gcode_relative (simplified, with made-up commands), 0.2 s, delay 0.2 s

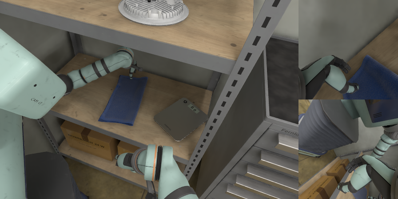R 418 -21 154, 29 19 -94, -74 67 -9, 41, tips 12 13 104, 18 66 105, 3 66 106. L 620 490 51, 0 0 -100, -59 -81 0, 40, tips 13 -13 104, 18 -66 105, 4 -66 105. Camera 325 -264 752, 32 59 -74, 91 -42 6

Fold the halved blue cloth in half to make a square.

T1 G91 G1 X0.0 Y0.0 Z0.0 A0.0 B0.0 C0.0 S40.5
T2 G91 G1 X0.6 Y-1.4 Z-12.9 A0.0 B0.1 C0.9 S40.6
